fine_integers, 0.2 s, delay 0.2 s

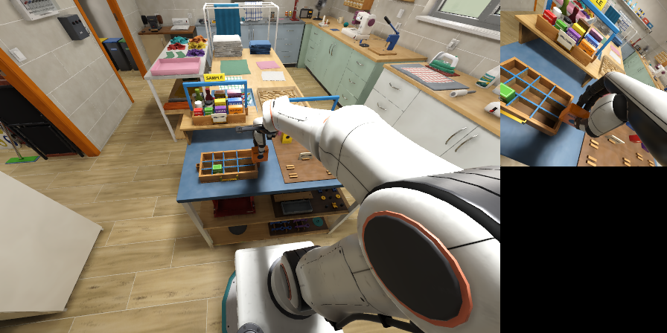R 558 42 170, 2 -1 -100, 100 0 2, 22, tips 21 44 177, 35 86 179, 9 88 178, -15 61 80, -31 59 72. Base. Camera 18 148 686, 64 -7 -76, -11 -99 0
55807,4218,16993,22126,22031,148,2237,2075,4358,17680,3453,8647,17884,939,8801,17793,-1471,6109,7954,-3112,5936,7244,0,0,0

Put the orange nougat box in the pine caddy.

53891,10343,15304,22176,22164,184,775,2419,6561,17066,3228,7440,17486,865,7943,17424,-1467,6089,7937,-3043,5927,7248,3,0,-1
